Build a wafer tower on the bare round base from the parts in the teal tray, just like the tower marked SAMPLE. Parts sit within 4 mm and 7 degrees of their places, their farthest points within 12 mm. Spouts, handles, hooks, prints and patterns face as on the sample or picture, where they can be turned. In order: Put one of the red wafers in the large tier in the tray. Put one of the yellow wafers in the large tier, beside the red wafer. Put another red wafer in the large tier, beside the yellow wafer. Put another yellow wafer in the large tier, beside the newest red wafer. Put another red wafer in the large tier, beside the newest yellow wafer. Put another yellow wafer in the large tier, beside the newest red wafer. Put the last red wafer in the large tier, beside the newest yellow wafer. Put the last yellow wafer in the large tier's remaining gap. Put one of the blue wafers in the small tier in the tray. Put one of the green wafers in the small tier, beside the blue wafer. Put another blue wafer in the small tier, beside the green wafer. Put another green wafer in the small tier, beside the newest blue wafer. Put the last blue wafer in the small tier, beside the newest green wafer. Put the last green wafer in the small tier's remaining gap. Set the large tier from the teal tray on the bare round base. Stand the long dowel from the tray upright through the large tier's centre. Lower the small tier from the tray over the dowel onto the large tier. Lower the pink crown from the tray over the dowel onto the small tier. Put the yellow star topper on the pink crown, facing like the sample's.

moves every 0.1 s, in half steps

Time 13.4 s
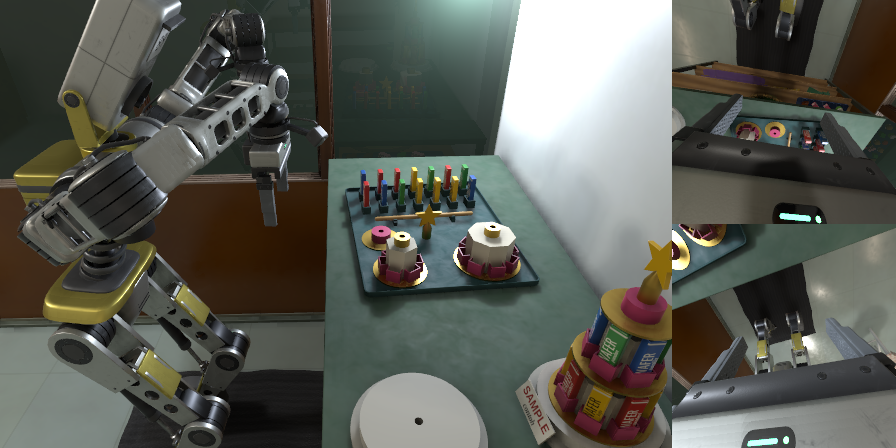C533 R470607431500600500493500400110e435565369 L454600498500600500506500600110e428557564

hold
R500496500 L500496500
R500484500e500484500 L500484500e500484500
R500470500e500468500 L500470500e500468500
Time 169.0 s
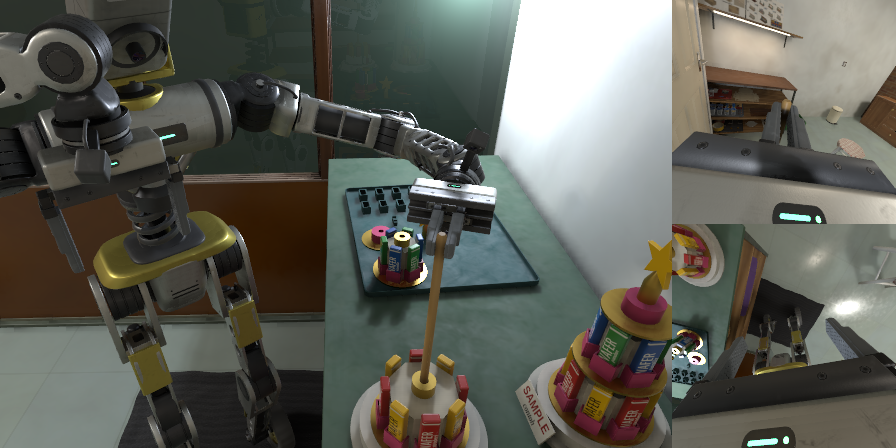C533 R439579361500600500418500442110e369537349 L528582362468500405405500532010e528596483

hold
hold
hold
L500514500
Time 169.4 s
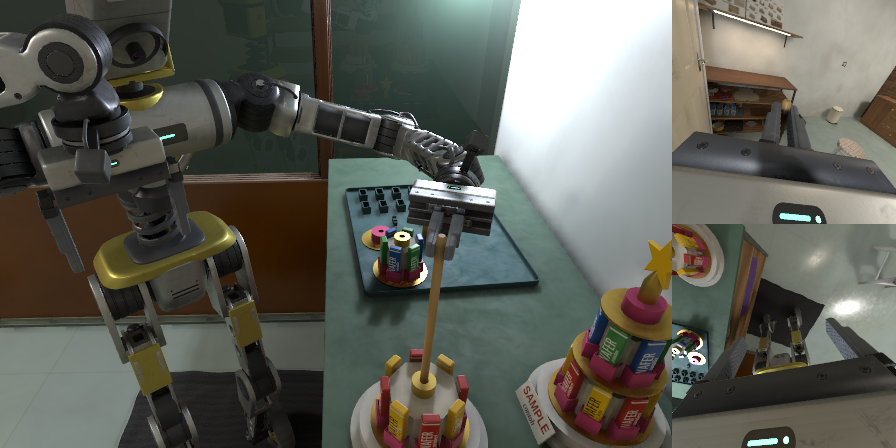C533 R439579361500600500418500442110e369536349 L528583362468500405405500532010e528596483

L500530500
L500552500
L500570500
L500576500
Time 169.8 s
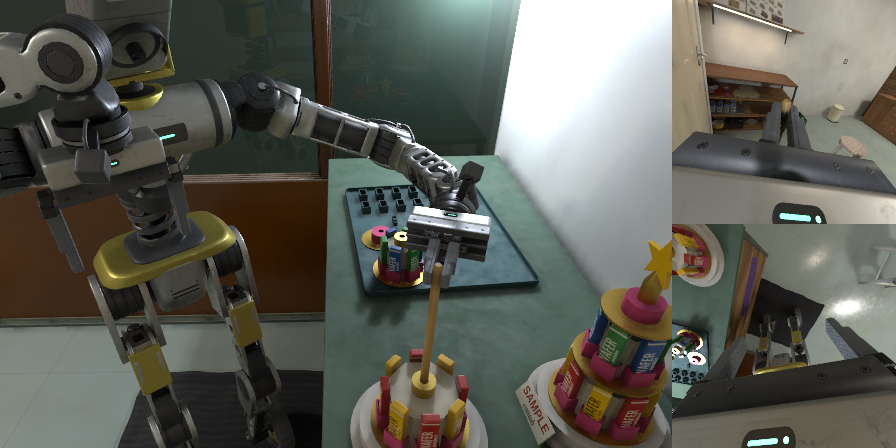C533 R439579361500600500418500442110e369537349 L528596362468500405405500532010e526602483

L500568500
L500552500
L499538498502498499500
L500528500
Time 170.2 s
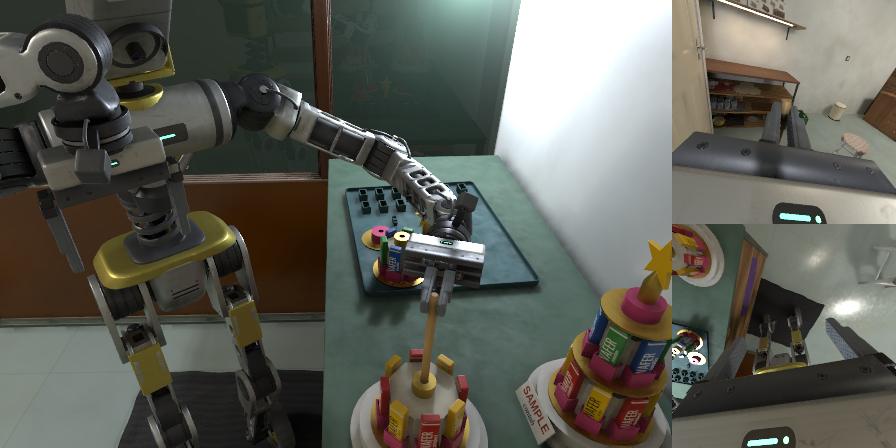C533 R439579361500600500418500442110e369536349 L528606362469501405405500531010e523609483

L500526500
L500530500
L500538500
L502542499
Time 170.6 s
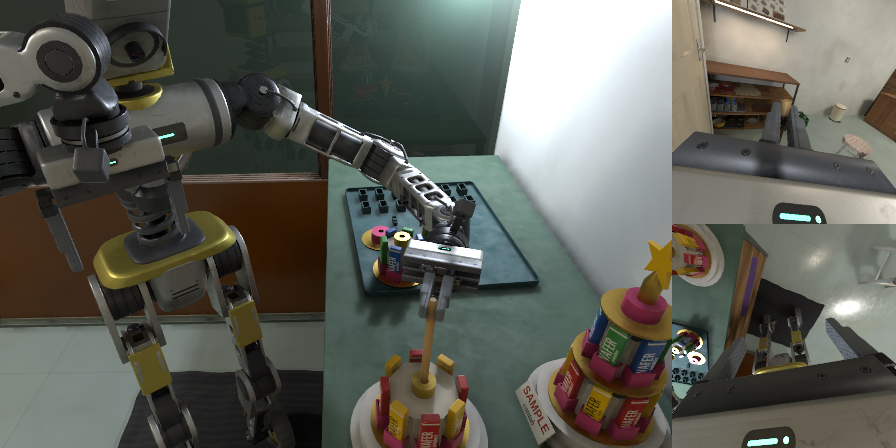C533 R438579361500600500418500442110e369536349 L528609362469499405405501531010e522611482

L502544499
hold
L500528500
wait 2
L502518499
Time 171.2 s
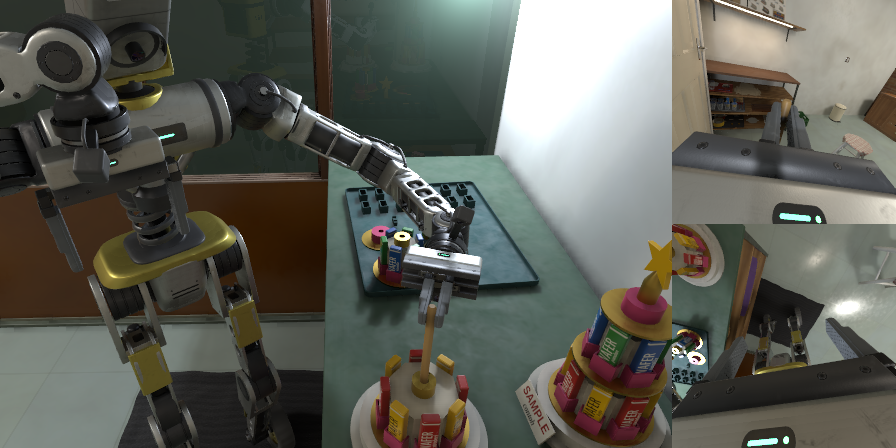C533 R438579361500600500418500442110e369537349 L528611362469498405405500531010e521613482

L502512499
L503506501
L501500502
hold
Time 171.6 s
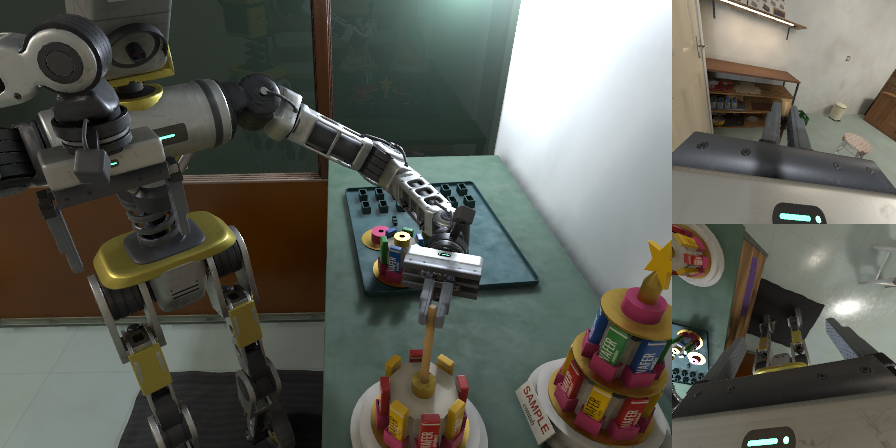C533 R439579361500600500418500442110e369537349 L528611362469500405405500531010e522612482

hold
hold
L500500500500500500524
hold
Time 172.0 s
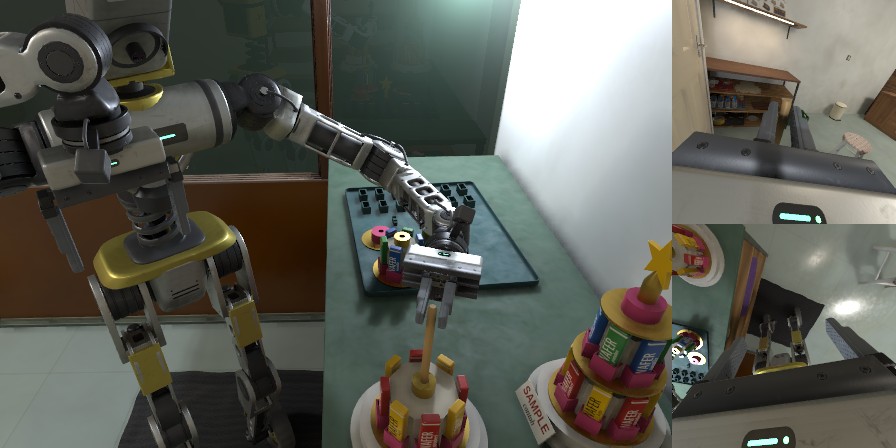C533 R439579361500600500418500442110e369536349 L528611362469500405405500531033e522612482

hold
hold
L501490504
L504472509
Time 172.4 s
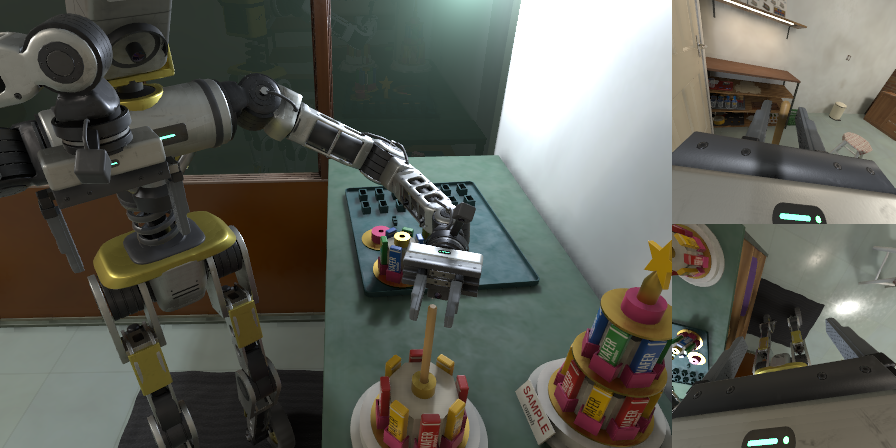C533 R439579361500600500418500442110e369536349 L528609362469500405405500531034e522611483

L505454526503502498500
L507440550509506496500
L507458575517512493500
L502502593523518492500e510436568
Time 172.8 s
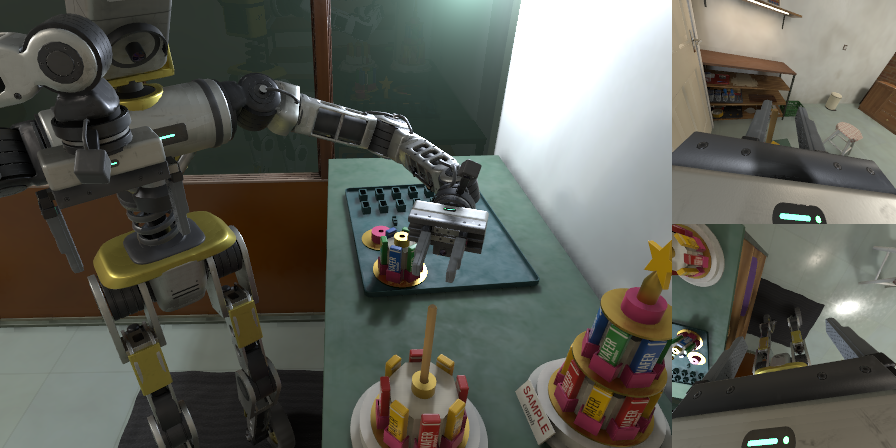C533 R439579361500600500418500442110e369536349 L530600375463511408407501537034e526601492

L500536601528520488500
L501548605529520486500
L497554608529522486500
L499554607528522484500
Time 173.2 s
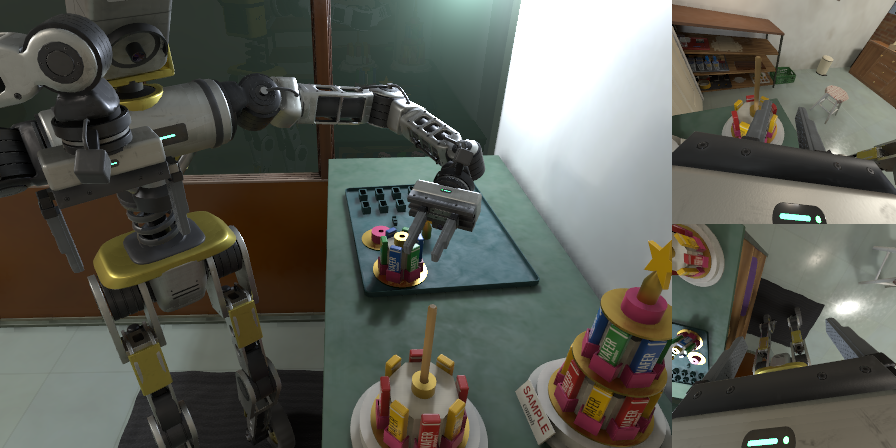C533 R439579361500600500418500442110e369537349 L530610399452534419414500551034e525588506

L500554608527522482500
L500552608527522482500
L500552608527522482500
L502552607525522481500
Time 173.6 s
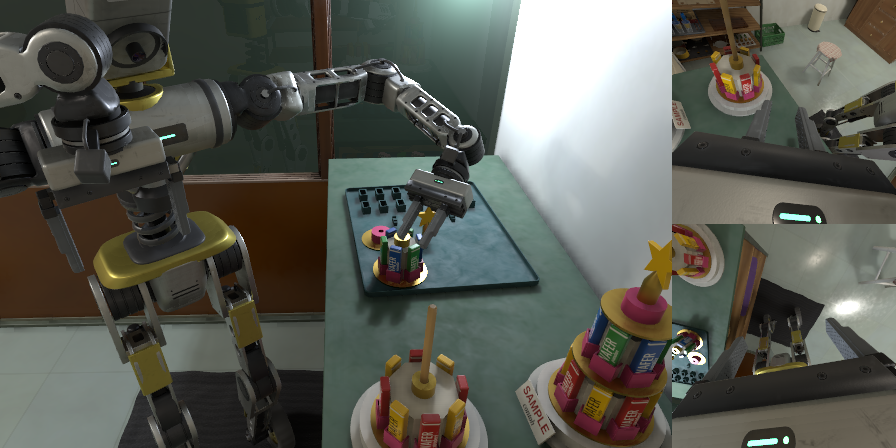C533 R439579361500600500418500442110e369537349 L530621422447556436423500564034e521577516

L503552609524522479500
L504552610523522477500
L505550608523522477500
L505550608522522476500
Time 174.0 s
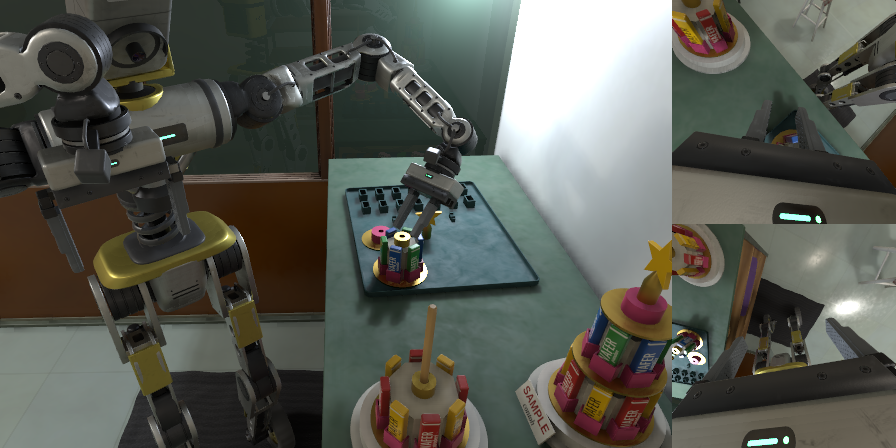C533 R439579361500600500418500442110e369537349 L531632447450574456435500576034e517565522

L506546602520518477500
L505540593517516479500
L503534570512512485500
L502530539506506494500
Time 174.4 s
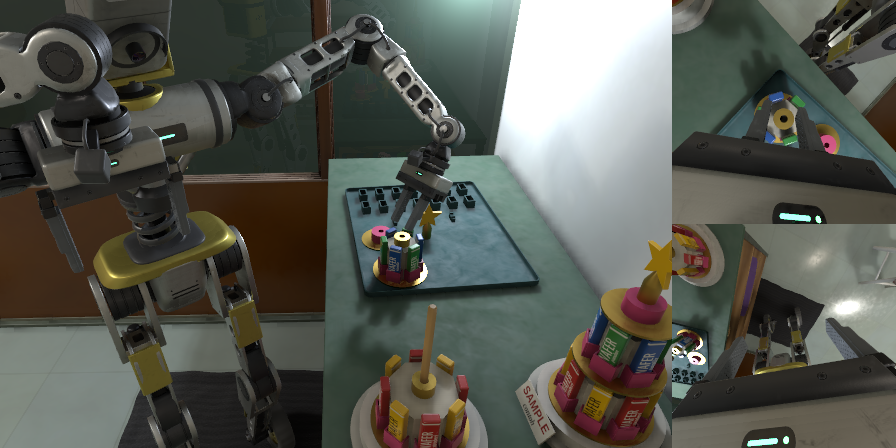C533 R439579361500600500418500442110e369537349 L531641464457585469443500582034e512556524

L502524518
L502516506
L500508500
hold
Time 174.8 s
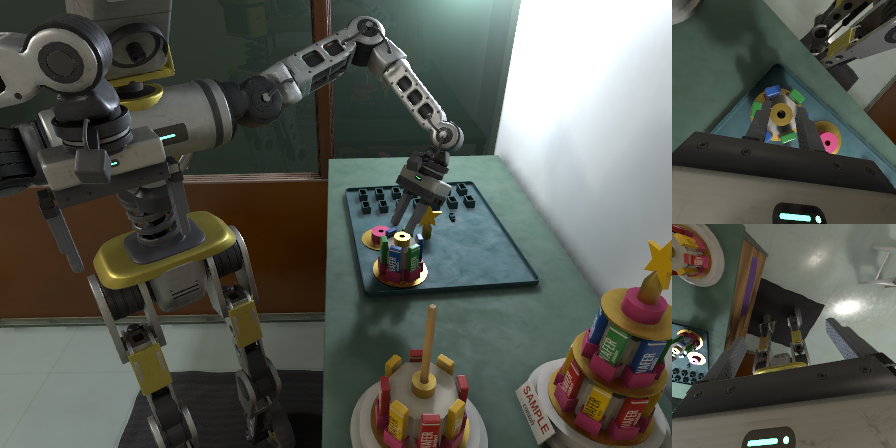C533 R439579361500600500418500442110e369537349 L532644466456585470443500582034e513557524

hold
L500500500
hold
L500500500500500500507
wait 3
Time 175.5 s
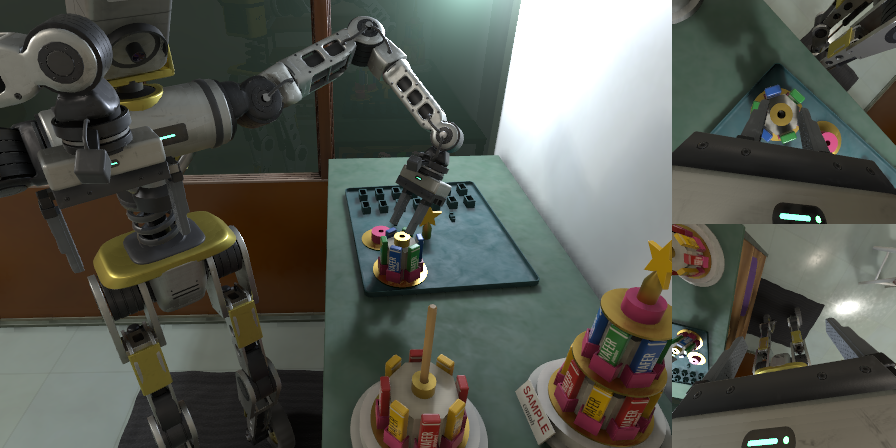C533 R439579361500600500418500442110e369537349 L532644466456585470443500582041e513557524

L500504500
L500512500
L500522500
L500532500
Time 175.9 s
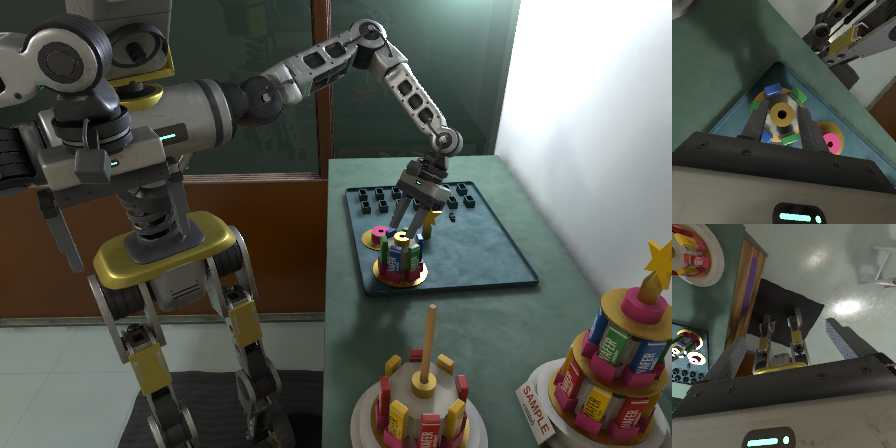C533 R439579361500600500418500442110e369537349 L532647466456585470443500582041e514558524

L500532500
L500524500
L500514500
hold
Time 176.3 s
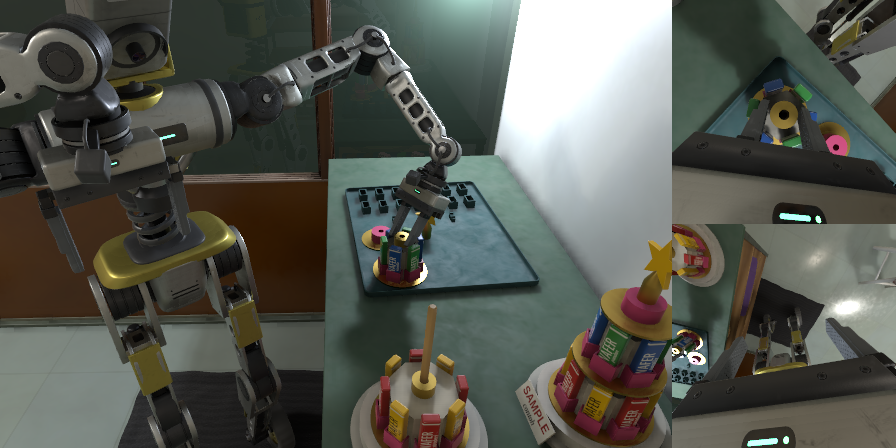C533 R439579361500600500418500442110e369537349 L532652466456585470443500582041e515561523

hold
hold
L500500500500500500489
hold
hold
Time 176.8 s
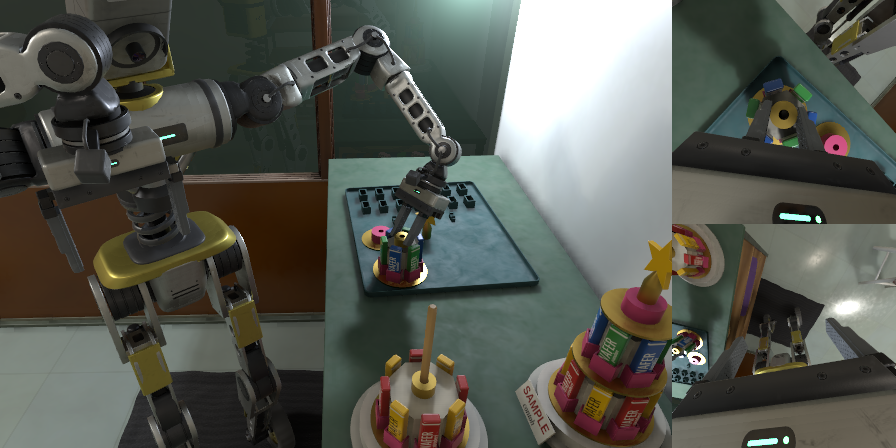C533 R439579361500600500418500442110e369537349 L532652466456585470443500582034e515561523

hold
L500490500500500500496
L500472500
L499448488500498500500
L498428468
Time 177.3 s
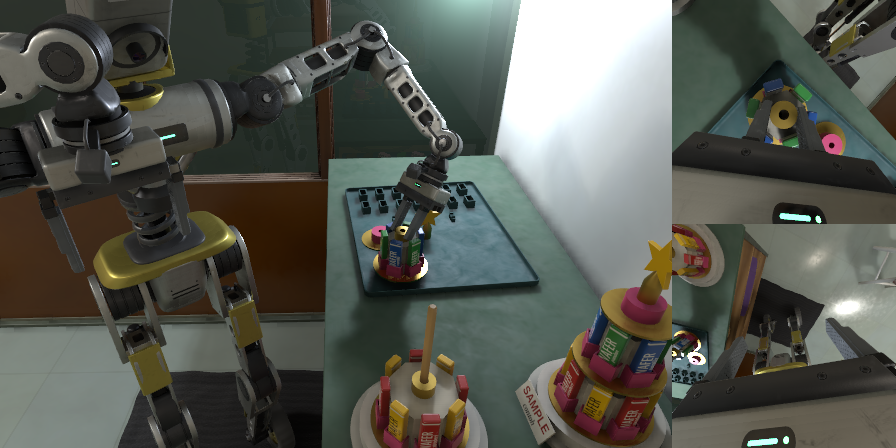C533 R439579361500600500418500442110e369537349 L532646465457585470442500582034e514558524

L498422446500494500500
L497428427500490500500
L497436416498490501500
L497438413498488501500
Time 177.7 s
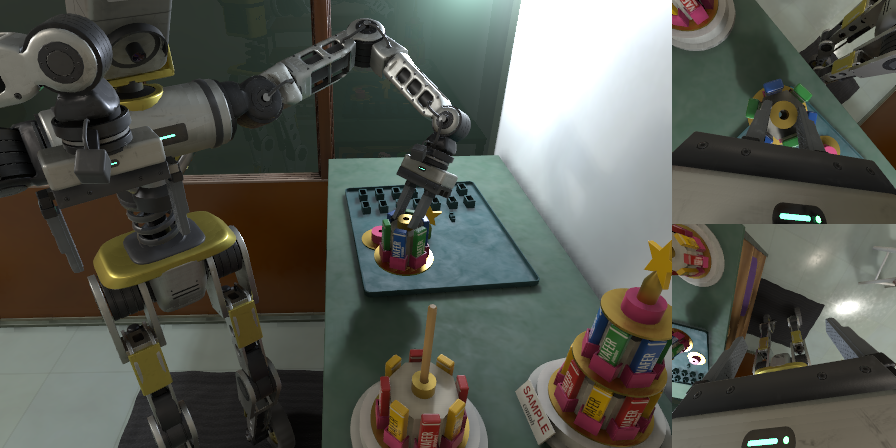C533 R439579361500600500418500442110e369537349 L531630450459585467438500578034e514558523

L497436416500488500500
L495436414500488500500
L497436413498488501500
L500436413498486501500e539622428
